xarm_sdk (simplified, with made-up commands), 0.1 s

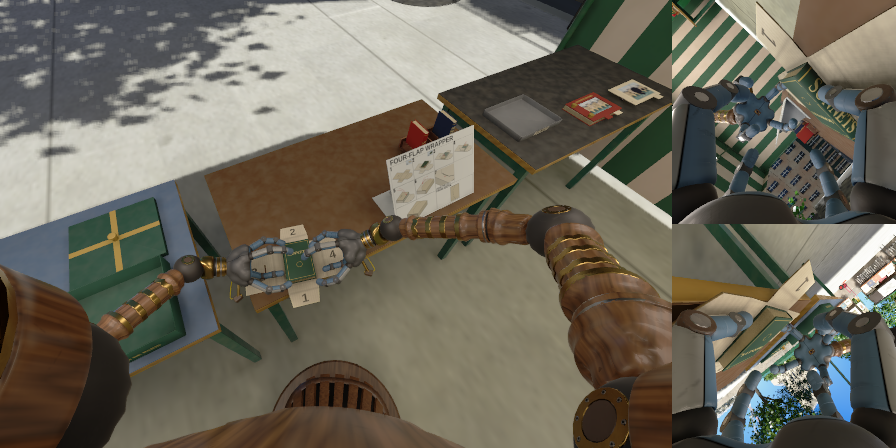R 511 110 79, -28 84 -46, -14 43 89, 119, tips 0 -71 179, 67 0 178, 0 67 179, -67 0 178. L 492 220 92, 30 -90 -33, -11 31 -95, 131, tips 0 76 179, 75 0 179, 0 -75 179, -76 0 179. Base. Camera 106 8 947, 55 5 -84, 9 -100 0
right.set_servo_cartesian([510.5, 110.0, 78.7, 117.1, -0.1, -161.6])
right.set_gripper_position(516)
right.move_thumb(0.0, -71.0, 179.2)
right.move_index(67.2, 0.0, 178.4)
right.move_middle(0.0, 67.1, 178.6)
right.move_ring(-67.0, 0.0, 178.4)
left.set_servo_cartesian([491.7, 219.6, 91.8, -109.0, -0.1, -161.4])
left.set_gripper_position(570)
left.move_thumb(0.0, 75.5, 178.5)
left.move_index(75.1, 0.0, 179.2)
left.move_middle(0.0, -75.1, 179.2)
left.move_ring(-76.3, 0.2, 178.6)
base.move(0.0, 0.0, 0.0)

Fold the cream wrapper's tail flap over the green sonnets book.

right.set_servo_cartesian([496.1, 104.0, 96.5, 117.0, -0.9, -163.3])
right.set_gripper_position(524)
right.move_thumb(0.0, -71.2, 179.0)
right.move_index(68.1, 0.0, 178.2)
right.move_middle(0.0, 67.5, 178.4)
right.move_ring(-67.4, 0.0, 178.4)
left.set_servo_cartesian([498.7, 226.4, 111.1, -109.0, -0.1, -161.4])
left.set_gripper_position(572)
left.move_thumb(0.0, 75.1, 179.1)
left.move_index(75.5, 0.0, 179.2)
left.move_middle(0.0, -75.5, 179.2)
left.move_ring(-76.4, 0.5, 178.8)
